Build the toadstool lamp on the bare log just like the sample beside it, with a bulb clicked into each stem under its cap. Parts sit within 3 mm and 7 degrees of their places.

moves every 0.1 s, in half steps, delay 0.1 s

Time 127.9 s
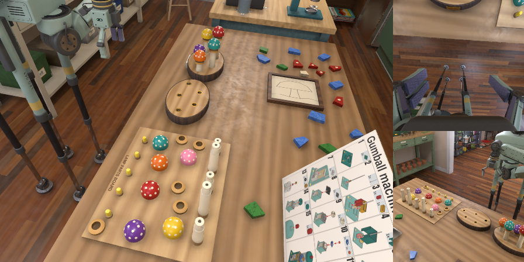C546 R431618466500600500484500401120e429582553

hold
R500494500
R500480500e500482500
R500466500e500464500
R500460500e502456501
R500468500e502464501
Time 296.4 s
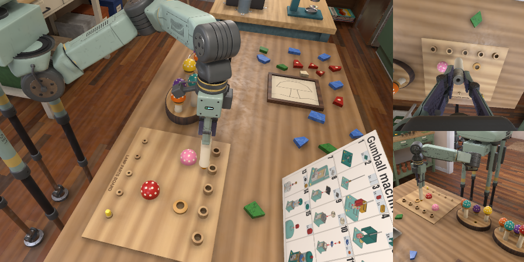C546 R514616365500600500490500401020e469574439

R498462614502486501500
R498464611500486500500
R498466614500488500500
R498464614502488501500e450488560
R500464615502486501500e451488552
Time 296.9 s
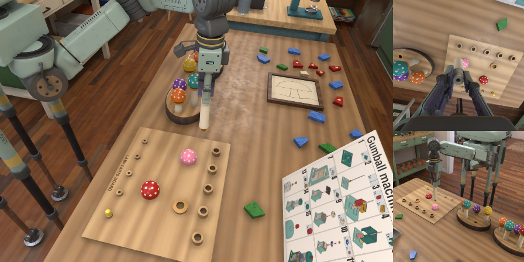C546 R514607395501600500501500400020e458572459

R500464612502486501500e452490548
R498464611500488500500e454492542
R498464611500488500500
R500464612502486501500
R500464612502486501500
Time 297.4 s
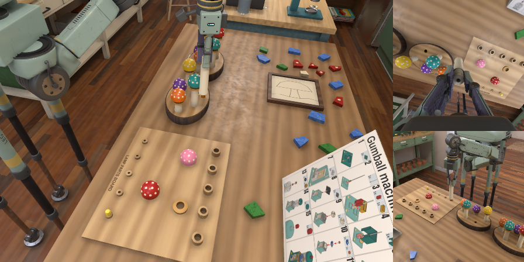C546 R513597424500600499513499401020e445570472

R498466611502488501500
R498468614500488500500
R499488609501488498500
R499518607503486500500
R499556591502486501500e469526537
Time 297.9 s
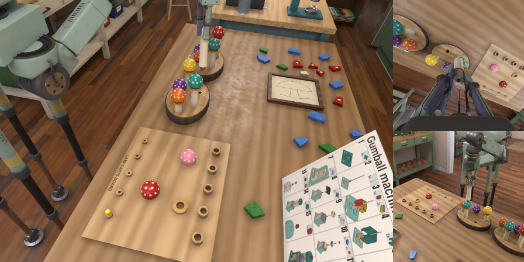C546 R513591453500600500525500403020e437570478

R500586565500488500500e471538541
R501606543500488500500e472548542
R499610523500488500500
R500604513500488500500
R499584504500492500500
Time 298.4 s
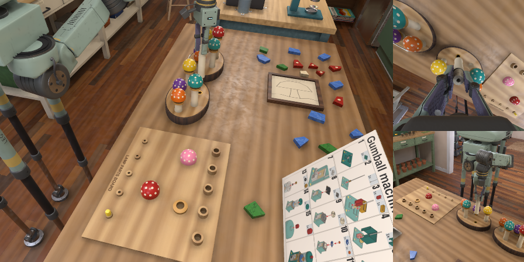C546 R513615467500600500536500407020e430580488

R499556502500496500500
R500532500
R500512500
hold
hold
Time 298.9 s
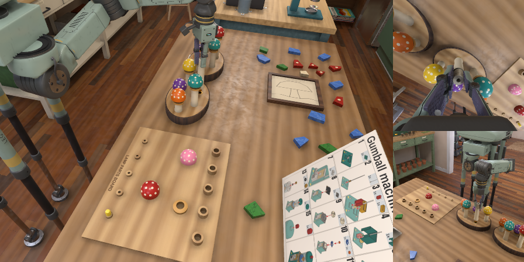C546 R513626467500600500538500408020e429587492

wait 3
R500508500
R500516500
R500524500
R500528500
R500526500
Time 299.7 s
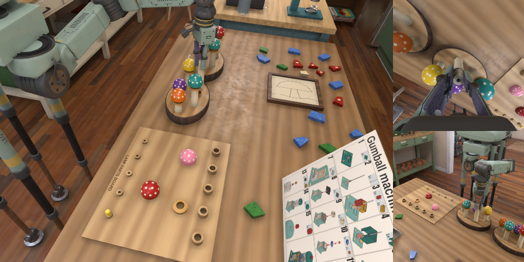C546 R513629467500600500538500408020e428588492

R500518500
R500508500
hold
hold
R499502502500500500510
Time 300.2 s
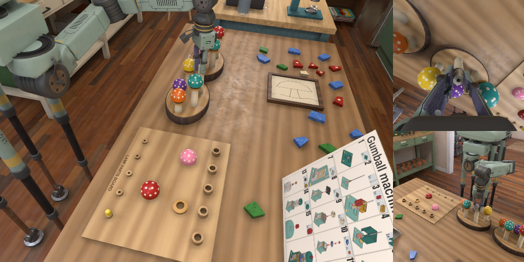C546 R513633467500600500538500408020e428590493

R499502502500500500509
hold
hold
hold
hold
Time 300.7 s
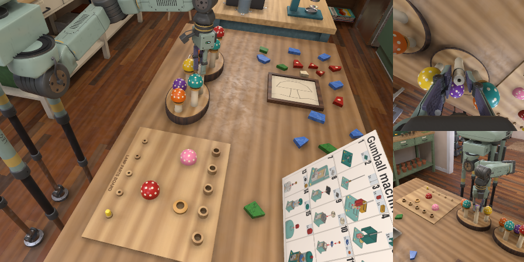C546 R513633467500600500538500408030e428590493

hold
hold
hold
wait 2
R500476500500500500527
R500448497
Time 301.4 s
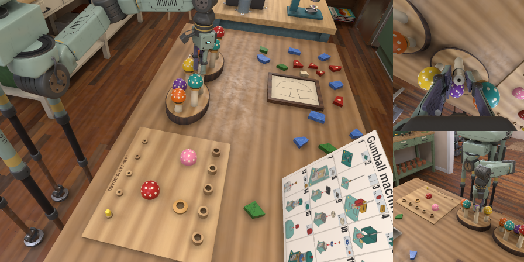C546 R513633467500600500538500408029e428590493

R499424483500504500500
R497420463500508500500
R493440431500512500500
R489472404500512500500
R489504392500514500500
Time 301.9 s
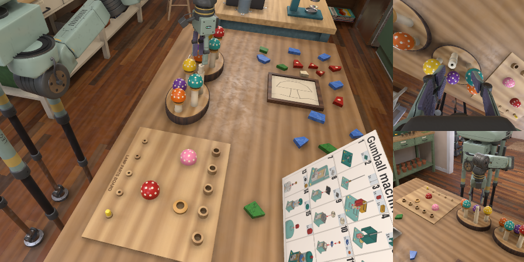C546 R512617460500600500534500406056e430582489

R489518389500514500500e527494481
R488528390500514500500e531496479
R487530392499514502500
R488530390499514502500
R488530393500514500500
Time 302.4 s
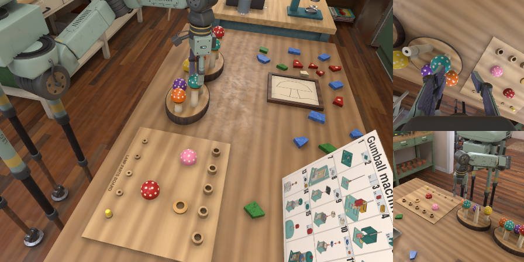C546 R509621432500600501522501402056e438581484

R487530392498514499500
R488530390497514500500
R490530394499514502500
R489530392500516500500e552498447
R488530393498514499500
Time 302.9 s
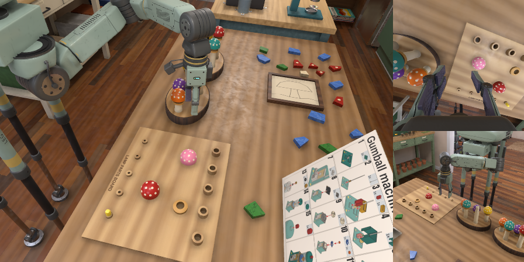C546 R505629404500600500509501400056e451582474

R487528392498514499500
R488530393500514500500
R489530392497514500500
R488530393497514500500
R488530393498514499500
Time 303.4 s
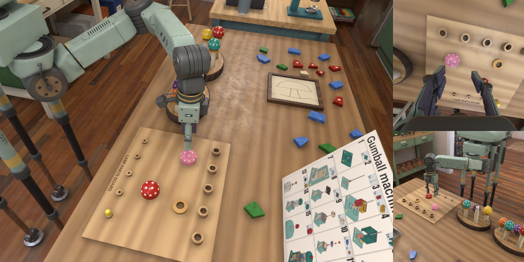C546 R502637375500600501496501400056e465583457

R488534393500514500500
R488538396500514500500
R489546404498514499500
R491556414498514499500
R493562440498510499500
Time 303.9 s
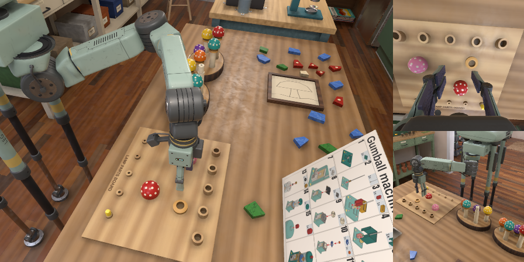C546 R499646349500600501484501401056e476587435

R496556468498506499500
R499538489
R500520497
R500508500
hold
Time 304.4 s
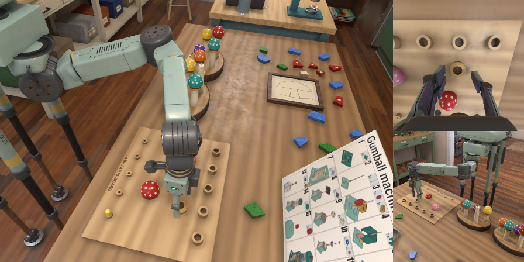C546 R498658340500600500479500402056e479593428

hold
hold
hold
R500516503500500500492
R502530504
R502534504e503512503
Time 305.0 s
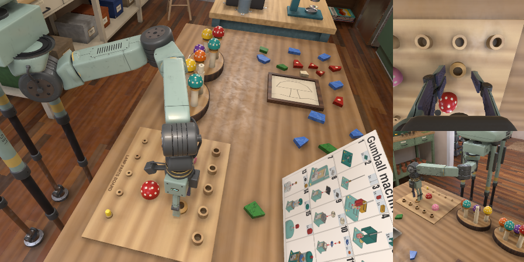C546 R498660340500600500479500402054e479594428

R502524501e502504501
R500514500
hold
hold
hold
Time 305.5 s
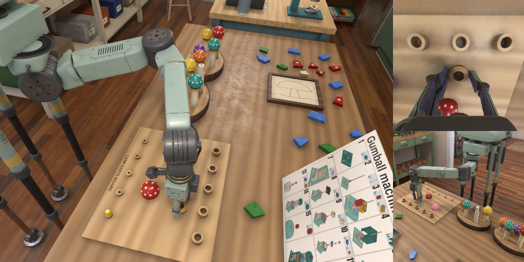C546 R498665340500600500479500402048e480596428

R500498500500500500484
hold
R500500500
hold
hold
hold
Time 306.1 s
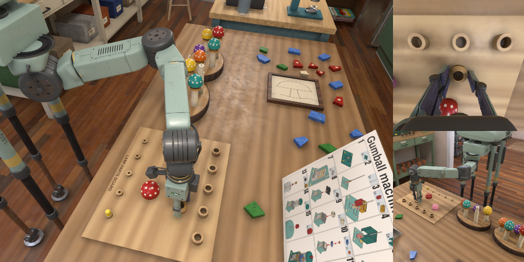C546 R498665340500600500479500402040e480595428

R500500500
R500494500
R500482500
R502458507499496502500
R501436517500492500500
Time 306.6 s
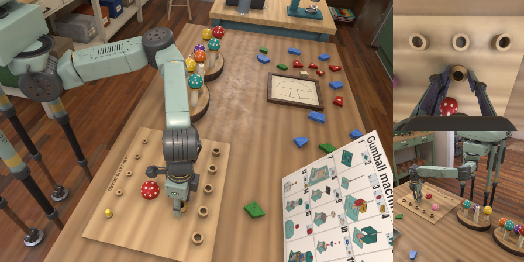C546 R498663340500600500479500402039e480595428

R505422541500488500500
R507420563500484500500
R510432587500482503500
R511448598502482501500
R512458607502482501500
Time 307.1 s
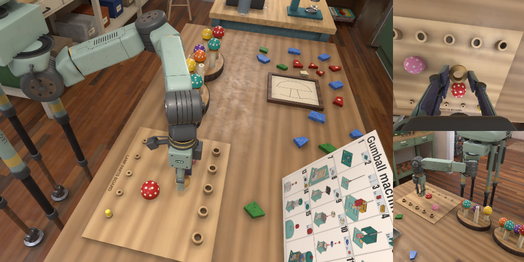C546 R500645353500600499490499401039e474586440

R512466610502482501500
R512470610502482501500
R513470608502482501500
R514468611500482500500
R512470610500482500500e442486563
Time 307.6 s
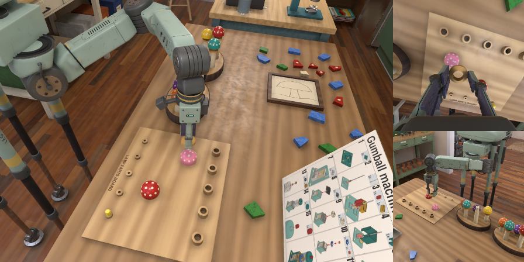C546 R503636381500600500507500400039e462582461

R512470612502480501500
R512468610503480500500
R513470608502482501500
R513470608500482500500
R513470608500482500500
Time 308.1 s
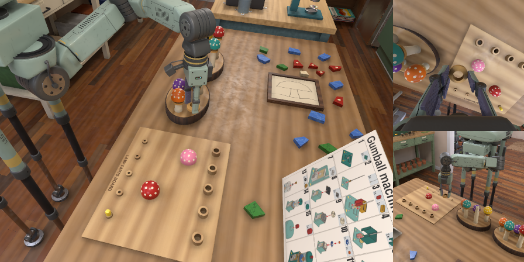C546 R506628410500600500523500403039e447580477

R512470610501482498500
R511470608504482495500
R511468611505482491500
R511470611506482490500e447486523
R511474611506482490500
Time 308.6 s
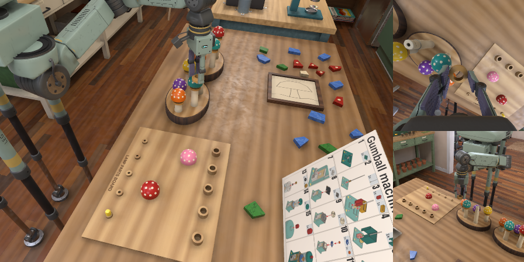C546 R509620438503600501539499408039e434580486

R511486608506482490500
R510500603506482490500
R508524575508486491500
R505540544508490491500
R501538517505496494500
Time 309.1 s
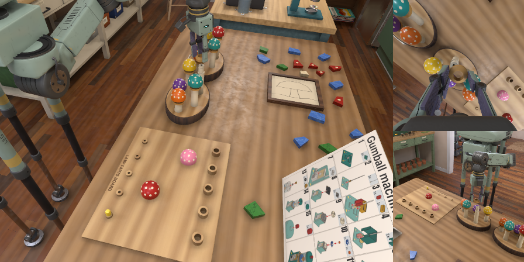C546 R512618464511599507552500415039e423580491

R499524504
R500510500
hold
hold
hold
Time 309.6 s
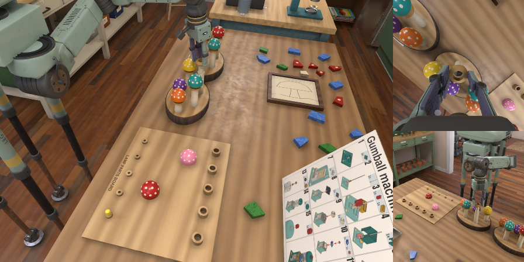C546 R512624466514599509554500416039e421583493

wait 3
R498502499
R497504497
R497508497
R498508499
R502506501
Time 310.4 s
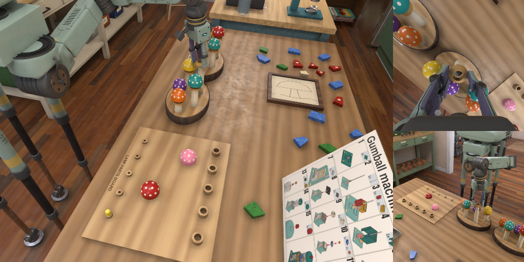C546 R512625466514599509554500416039e421583493

R505504504
R505502504499500502500
R503502503498500506500
R503504503494500510500
R503506500491500514500
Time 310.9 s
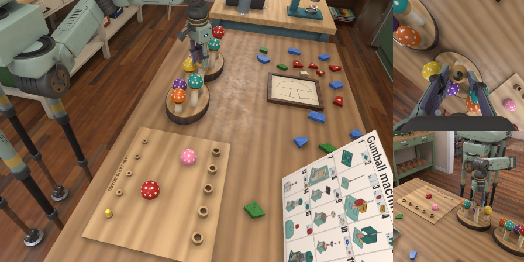C546 R512626467510599507554500416039e423584493

R502506501490500515500
R500508500491500514500
R500510500494500510500
R500512500
R500510500
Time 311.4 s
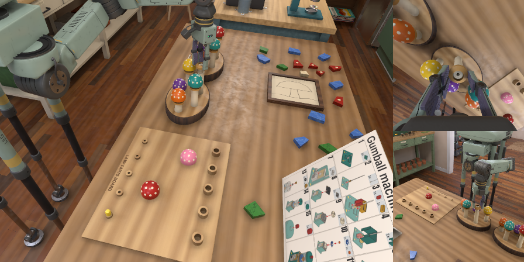C546 R513628467500600500554500416039e428586492

R500510500
R500512500
R500512500
R500510500
R500510500
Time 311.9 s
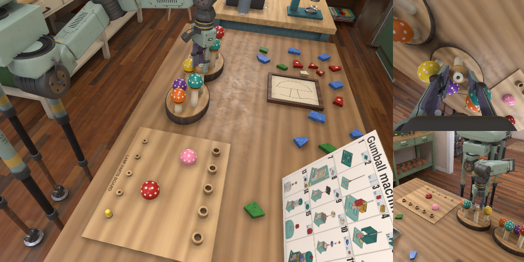C546 R513631467500600500554500416039e428587492

R502512501
R502512501
R500508500
hold
hold
R500502500500500500512
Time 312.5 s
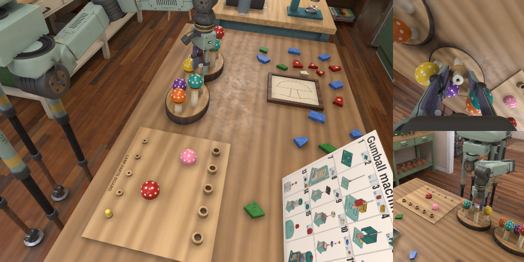C546 R513633467500600500554500416039e428588493

hold
hold
hold
hold
hold
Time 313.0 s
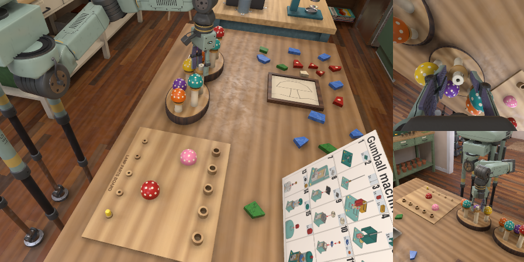C546 R513633467500600500554500416052e428589493

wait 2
R500476500500500500476
R498448499
R493424484500504500500
R484420466499510502500
R470442436499514502500
